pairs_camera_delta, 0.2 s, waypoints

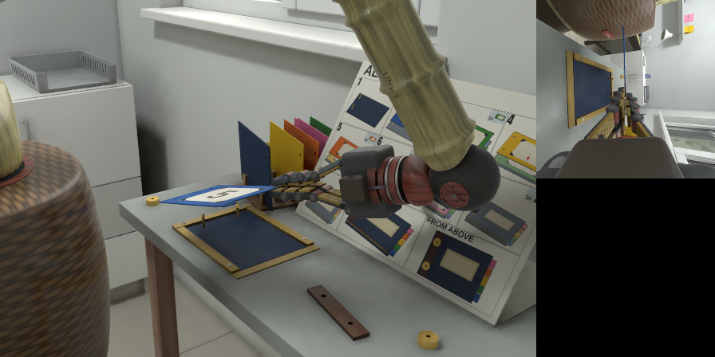R 25 11 888, -77 4 64, -18 -97 -15, 1. Base. Camera 452, 0 -93 -37

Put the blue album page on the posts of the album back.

position x=+19 y=-4 z=+21 rotation rx=-2.5 ry=+3.8 rz=-2.7 grip=-1 | base forward=+1 left=+0 turn_left=+0.0
